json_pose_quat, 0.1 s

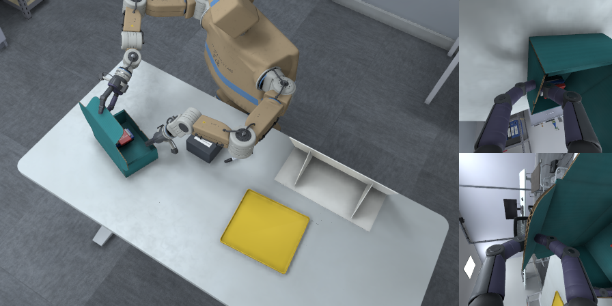R 649 -22 247, 82 48 -29, -26 -15 -96, 0, tips 0 -11 144, 0 5 142. L 519 75 64, 33 -48 -81, 94 21 26, 0, tips 0 8 145, 0 -5 145. Base. Camera 884 1025 1602, -33 -41 -85, -82 57 5
{"right": {"position": [0.649, -0.022, 0.247], "rotation": [0.516, -0.697, 0.401, -0.294], "gripper": 0.000, "thumb": [0.000, -0.011, 0.144], "index": [0.000, 0.005, 0.142]}, "left": {"position": [0.519, 0.075, 0.064], "rotation": [0.299, 0.624, 0.718, -0.077], "gripper": 0.000, "thumb": [0.000, 0.008, 0.145], "index": [0.000, -0.005, 0.145]}, "base": [0.000, 0.000, 0.000]}

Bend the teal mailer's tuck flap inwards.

{"right": {"position": [0.652, -0.022, 0.227], "rotation": [0.567, -0.657, 0.379, -0.322], "thumb": [0.000, 0.008, 0.134], "index": [0.000, -0.014, 0.131]}, "left": {"position": [0.519, 0.075, 0.065], "rotation": [0.300, 0.623, 0.718, -0.077], "thumb": [0.000, -0.014, 0.132], "index": [0.000, 0.026, 0.124]}}
